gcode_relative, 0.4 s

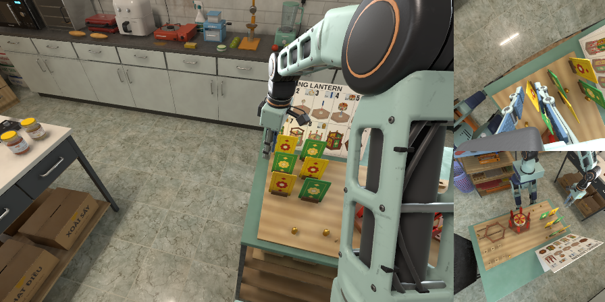R 531 147 208, 0 0 -100, 97 -24 0, 28. Base. Camera -1 155 720, 68 17 -71, 25 -97 0

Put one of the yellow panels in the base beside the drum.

G91 G1 X-16.5 Y-55.7 Z-37.9 A0.2 B-0.2 C12.6 S28.4
